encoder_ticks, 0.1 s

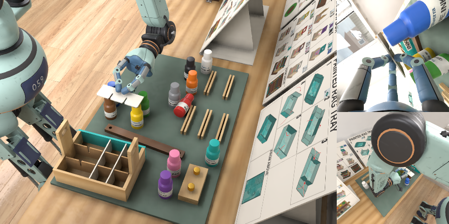R joints -23 54 103 -57 91 49, 365 -51 108, -16 -97 -18, 87 -6 -49, 4, tips 0 -10 145, 10 6 146, -8 3 145. Torso joints 270. Base. Camera 676 -772 821, -17 68 -72, 97 26 2
1786,2667,3220,1397,3079,2606,4,0,-10,145,10,6,146,-8,3,145,270,0,0,2048

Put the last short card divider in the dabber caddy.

1786,2652,3229,1398,3084,2600,0,0,-8,145,6,3,144,-5,3,144,270,0,0,2048
